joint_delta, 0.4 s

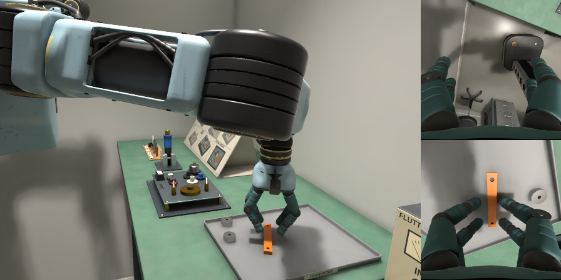R joints 81 62 -98 103 -98 75 87, 460 -285 42, 0 1 -100, -71 70 1, 25, tips 19 -21 131, 19 20 131, -19 20 131, -19 -21 131. L joints 118 103 -88 133 -73 116 -56, 281 382 273, 0 0 -100, 0 -100 0, 112, tips 19 66 131, 19 -66 131, -19 -66 131, -19 66 131. Torso joints 682. Base. Camera 11 -693 373, 57 78 -26, 81 -58 2

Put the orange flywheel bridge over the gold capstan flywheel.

R492501494505487492507501t500500500i500500500m500500500r500500499 B500500500
